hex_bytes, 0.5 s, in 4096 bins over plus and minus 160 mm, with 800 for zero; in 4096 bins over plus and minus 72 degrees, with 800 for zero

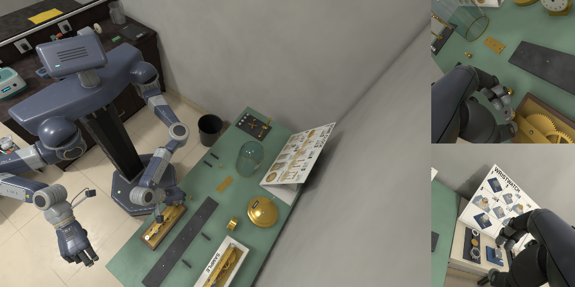R -369 850 71, 15 91 -37, 59 -39 -71, 34, tips 14 22 124, 24 71 125, 6 71 125, -10 40 66, -21 39 59. L -119 1017 302, -1 100 0, -89 -1 -47, 24, tips 15 -27 125, 24 -66 125, 6 -66 125, -10 -41 66, -21 -39 59. Base. Camera 1108, 6 85 53, 100 -7 0

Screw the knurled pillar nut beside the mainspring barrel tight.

8018007FF800800800A548008008008008008008008008008008008008008008008047FB7FA7FE8067EAFFF80877C7DC7F584E7F08008487EF8008017E4800800800800800800
